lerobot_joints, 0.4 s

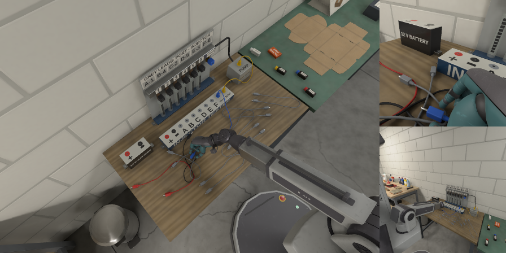R joints -15 67 122 51 -42 -31, 634 301 801, -23 47 -85, 90 44 0, 10, tips 15 27 122, 15 69 123, 6 36 86, -9 32 79, -18 32 70. Torso joints 696. Base. Camera 305 491 1949, 38 -20 -90, -50 -87 -2
{"j1.pos": -15.2, "j2.pos": 67.3, "j3.pos": 121.8, "j4.pos": 50.7, "j5.pos": -42.5, "j6.pos": -31.2, "grip.pos": 11, "thumb_x.pos": 15.1, "thumb_y.pos": 26.9, "thumb_z.pos": 121.6, "index_x.pos": 14.8, "index_y.pos": 68.7, "index_z.pos": 122.9, "middle_x.pos": 6.1, "middle_y.pos": 36.0, "middle_z.pos": 86.2, "ring_x.pos": -8.6, "ring_y.pos": 31.6, "ring_z.pos": 78.8, "little_x.pos": -17.6, "little_y.pos": 31.8, "little_z.pos": 70.1, "t1.pos": 695.8, "forward.pos": 0.0, "left.pos": 0.0, "turn_left.pos": 0.0}

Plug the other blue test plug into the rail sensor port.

{"j1.pos": -15.1, "j2.pos": 66.9, "j3.pos": 121.7, "j4.pos": 52.4, "j5.pos": -42.0, "j6.pos": -31.3, "grip.pos": 9, "thumb_x.pos": 15.1, "thumb_y.pos": 28.9, "thumb_z.pos": 121.6, "index_x.pos": 15.8, "index_y.pos": 64.7, "index_z.pos": 121.9, "middle_x.pos": 6.0, "middle_y.pos": 36.1, "middle_z.pos": 86.4, "ring_x.pos": -8.6, "ring_y.pos": 31.5, "ring_z.pos": 78.3, "little_x.pos": -17.5, "little_y.pos": 32.0, "little_z.pos": 71.0, "t1.pos": 695.8, "forward.pos": 0.0, "left.pos": 0.1, "turn_left.pos": 0.0}
